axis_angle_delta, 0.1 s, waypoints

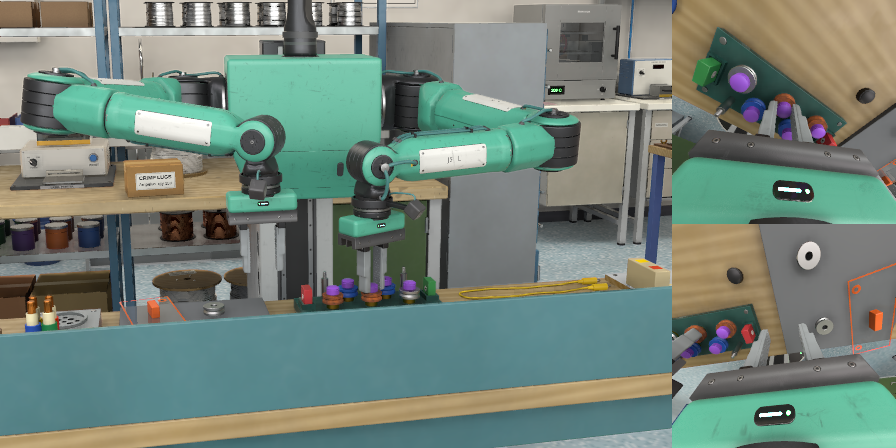R 559 -125 104, 0 0 -100, 6 -100 0, 43. L 544 62 57, 0 0 -100, 49 -87 0, 21. Base. Camera 1965 -222 500, -96 15 -23, 15 99 0

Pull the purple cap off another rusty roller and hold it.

right position: 0.0 0.0 0.0; rotation: -0.95 0.25 0.19 0.1
left position: 0.0 0.0 1.1; rotation: 0.09 0.94 0.34 0.3; gripper: 0.0
base: 0.0 0.0 0.0
